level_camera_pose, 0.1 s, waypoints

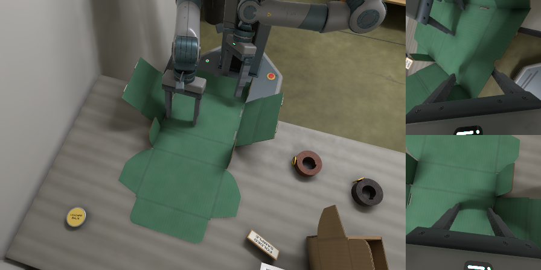R -75 868 425, -10 94 -34, -96 0 29, 84. L 96 865 548, -18 82 -54, -36 46 81, 110. Base. Camera 1686, 0 92 38, 100 0 0
R481717356490594466404500529084 L524716387482582446464546581110 B500500500

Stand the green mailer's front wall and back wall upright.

R481720357490594467404500529084 L522706381480584450465541584109 B500499500
